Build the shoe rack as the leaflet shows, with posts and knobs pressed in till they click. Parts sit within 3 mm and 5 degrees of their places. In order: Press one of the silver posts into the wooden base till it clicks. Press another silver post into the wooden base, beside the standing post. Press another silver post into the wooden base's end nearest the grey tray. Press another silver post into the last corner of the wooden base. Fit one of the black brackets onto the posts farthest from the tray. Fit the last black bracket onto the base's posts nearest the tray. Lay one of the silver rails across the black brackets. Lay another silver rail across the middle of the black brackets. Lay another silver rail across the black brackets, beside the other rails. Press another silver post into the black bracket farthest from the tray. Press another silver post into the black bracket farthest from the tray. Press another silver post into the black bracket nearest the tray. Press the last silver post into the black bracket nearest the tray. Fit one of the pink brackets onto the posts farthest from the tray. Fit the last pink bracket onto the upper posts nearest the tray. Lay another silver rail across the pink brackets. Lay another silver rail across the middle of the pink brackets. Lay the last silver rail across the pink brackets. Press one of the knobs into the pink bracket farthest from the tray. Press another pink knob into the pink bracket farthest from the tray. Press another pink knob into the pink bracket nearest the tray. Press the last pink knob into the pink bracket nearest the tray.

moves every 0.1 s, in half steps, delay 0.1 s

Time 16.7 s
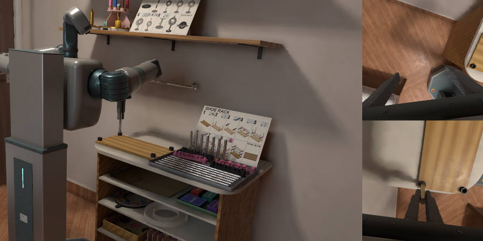C511 R413609759500600500444500417015e462522691 L323577754500600500599500486128e249532718

R499544496
R499534496
R500532498
R500520498
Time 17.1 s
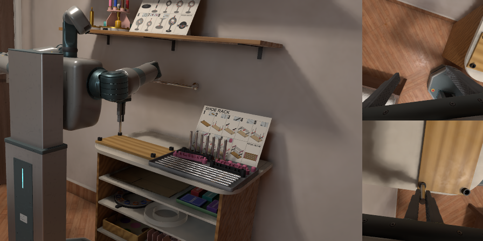C511 R413613759500600501444500417015e461525691 L323577754500600500599500486128e249531719

R499504496e490496503
R501492496 L502498500
R499486496
R499484496
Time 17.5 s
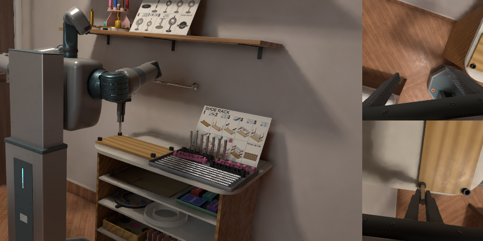C511 R413613759499600500444500417015e461524691 L323578755500600500599500486128e249532719

hold
hold
R502486498
hold
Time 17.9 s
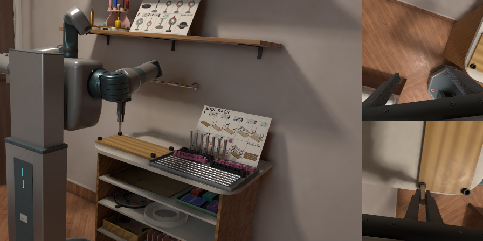C511 R413612759499600501444500417015e462523691 L323577754500600500599500486128e249532719

hold
R500500498
R500508498498498498521
R499508496
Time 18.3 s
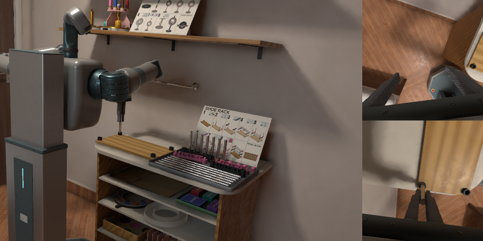C511 R413613759499600501444500417017e462523691 L323577754500600500599500486128e249532719

hold
R501502496500500498500
R502494498
R502464498
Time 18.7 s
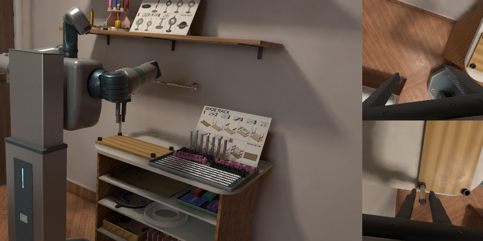C511 R413614759500600500445500417036e461524691 L323577754500600500599500486128e249532719

R501432496
R507412493
R517414489
R533440481
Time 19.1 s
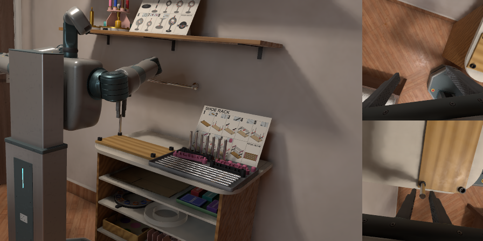C511 R414604758501600500445500417036e461519690 L323577754500600500599500486128e249532719

R552468472500500500504
R582488457
R607498445
R624502436
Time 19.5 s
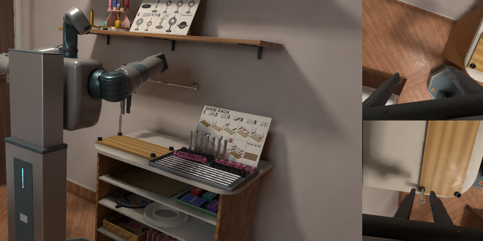C511 R423598754501600500445501417040e470513687 L323577754500600500599500486128e249532719

R629502434
R631502431e609490435
R631502433e604492429
R631504431e600494426
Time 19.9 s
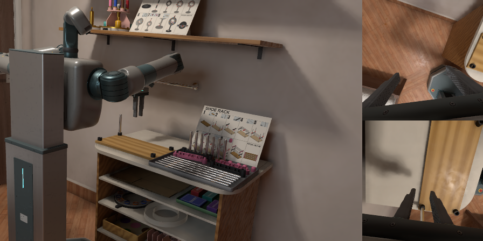C511 R444599744501600501445501417040e489511676 L323577754500600500599500486128e249532718

R631504431e595500423
R633504431e591502419
R633502433e586506416
R633504433e580506415
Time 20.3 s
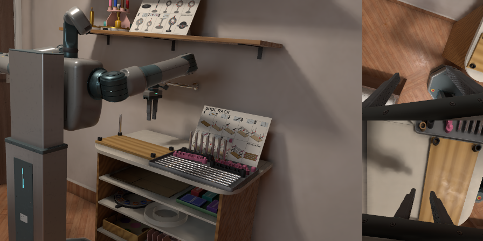C511 R466600733500600501445501417040e506510663 L323577754500600500599500486128e249532718

R631504433e574508414
R631504431e568508413
R631502433e563510411
R633504433e557512412
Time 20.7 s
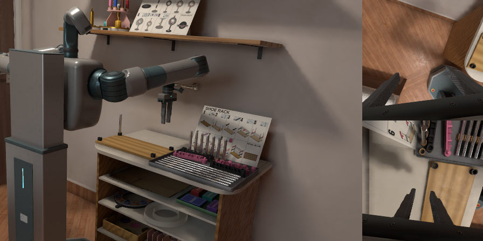C511 R488600722500600500445501417040e519510648 L323577754500600500599500486128e249532718

R633504431e552514415
R631504431e547516414
R625502434e540516421
R607502445e530512435
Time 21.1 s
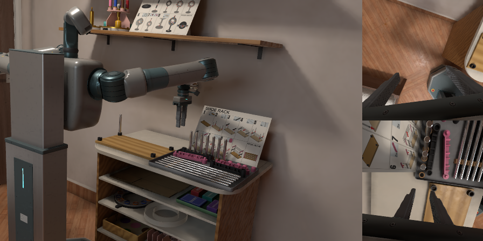C511 R510601711500600500445500417040e529512632 L323577754500600500599500486128e249532718

R584502457
R551502474
R524500486
hold
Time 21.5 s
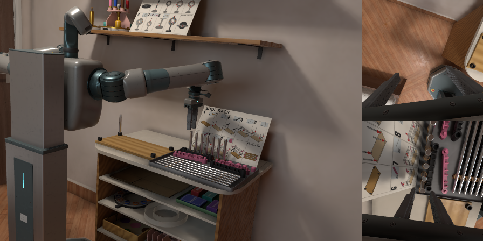C511 R523602705500600500445500417040e533514622 L323577754500600500599500486128e249532718

R502498498500500500500
hold
hold
R499518496
R500538498
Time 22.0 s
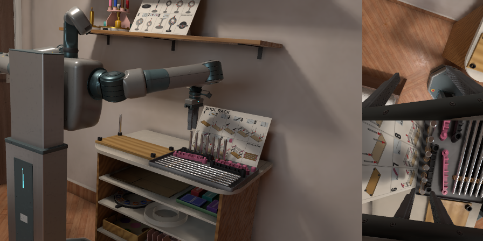C511 R523602705500600500445500417040e533514622 L323577754500600500599500486128e249532718

R499558496
R500564498
R500558498
R502546498
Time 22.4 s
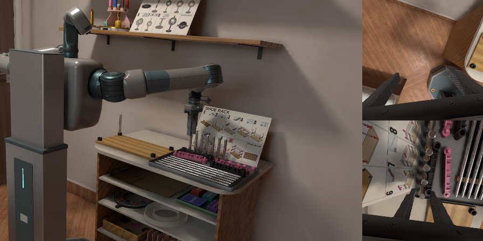C511 R523611704500600500445500417040e534518623 L323577754500600500599500486128e249532718

R500526498
hold
R500502498
hold
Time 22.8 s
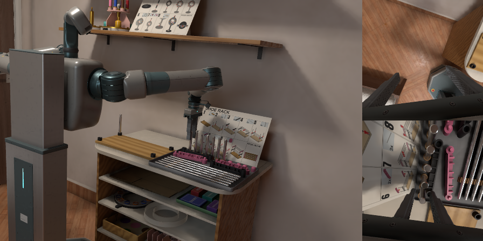C511 R523616705500600500445500417040e534521624 L323577754500600500599500486128e249532718

R500500498500500500460
hold
R500498498
hold
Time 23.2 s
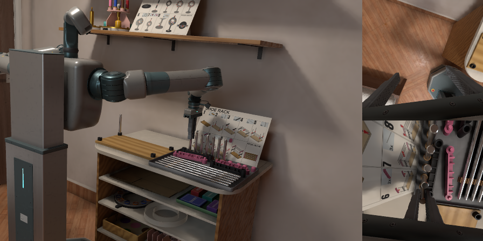C511 R523616705500600500445500417015e534522624 L323577754500600500599500486128e249532718

R500492498
R500468498
R494440499e496468499
R472426500
R444430505
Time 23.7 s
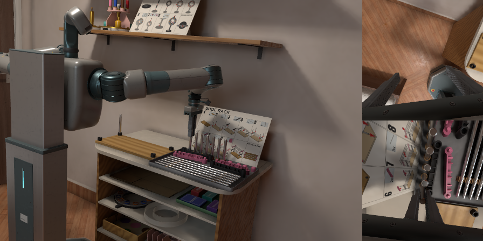C511 R523610705500600500445500417015e534520623 L323577754500600500599500486128e249532718

R412454509
R387476513
R371492516e472482557
R365496517e467482564
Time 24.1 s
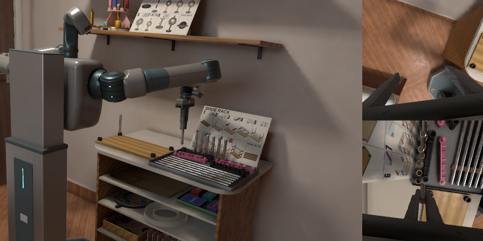C511 R508603707501600500445500417015e532514626 L323577754500600500599500486128e249532718

R365498515e462482569
R365498515
R363498515
R363498515
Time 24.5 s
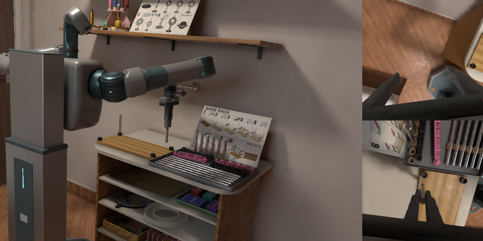C511 R486603710501600500445500417015e526510637 L323577754500600500599500486128e249532718

R365498515
R365498517e438492582
R365498515e430490584
R363498515e424492585
